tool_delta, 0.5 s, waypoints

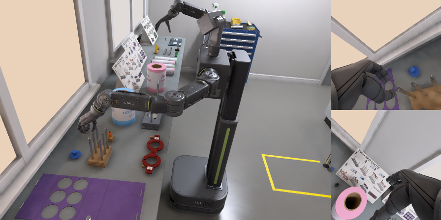R 9 464 1763, 0 100 0, -99 0 12, 81, tips 13 -10 103, 18 89 104, 3 90 105, -11 90 102, -24 88 86. L -324 716 892, 0 100 0, 97 0 23, 23, tips 13 -22 104, 20 -57 105, 5 -57 105, -8 -34 55, -18 -33 50. Base. Camera 1735, 3 55 84, 100 -5 0

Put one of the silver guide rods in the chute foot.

R500500500 L502498579500500500501t500500500i500500500m500500500r500500500l500500500 B500500500
